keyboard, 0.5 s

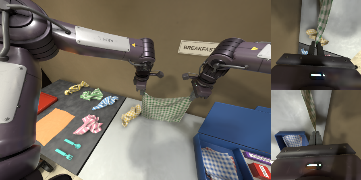R 318 369 363, 2 99 17, 18 -17 97, 2. L 40 369 412, 3 98 17, -18 18 -97, 8. Base. Head 12 40. Camera 688, 0 65 76, 100 0 0

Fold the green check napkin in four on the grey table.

R> a7 f33 s36 x2 L> a7 f34 s35 k1 x4
